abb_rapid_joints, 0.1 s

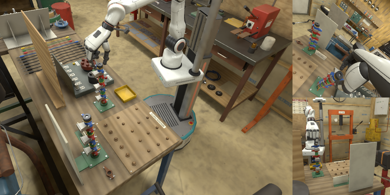R joints -15 4 98 -10 48 -17, 635 187 327, 0 0 -100, 95 31 0, 26, tips 21 33 177, 21 99 178, 9 62 106, -14 57 93, -30 56 85. Torso joints 502. Base. Camera 755 1105 983, -30 -64 -71, -93 35 8
MoveAbsJ [-15.4,3.6,98.1,-10.2,48.1,-16.7], vmax, fine, tool0;
g_MoveTo 25.9;
Set_thumb [20.8,33.4,177.0];
Set_index [21.5,99.3,177.9];
Set_middle [9.0,61.9,105.5];
Set_ring [-13.9,56.7,93.5];
Set_little [-29.9,55.8,84.9];
Set_torso [502.4];
Set_base [0.0,0.0,0.0];

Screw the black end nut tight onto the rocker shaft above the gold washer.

MoveAbsJ [-15.4,3.5,98.2,-10.3,48.1,-16.7], vmax, fine, tool0;
g_MoveTo 21.0;
Set_thumb [21.8,40.4,177.0];
Set_index [21.5,95.3,177.9];
Set_middle [8.9,61.5,105.6];
Set_ring [-13.9,56.2,92.8];
Set_little [-29.5,55.8,84.9];
Set_base [-0.1,0.0,0.0];
